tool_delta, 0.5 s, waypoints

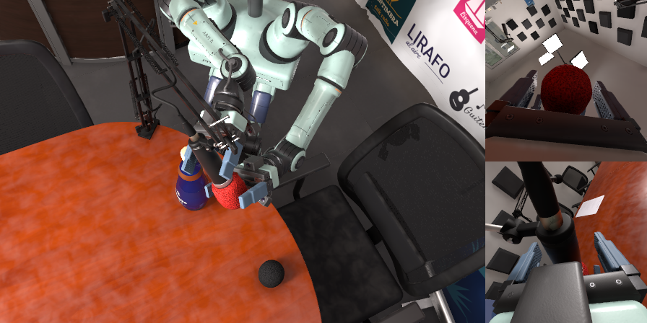R -34 798 376, -28 20 -94, -76 55 34, 94. L 9 875 352, -68 -36 -63, 70 -56 -44, 94. Camera 1211, 4 90 44, 100 -5 0

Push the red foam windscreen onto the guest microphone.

R501499416500500500500 L517501407
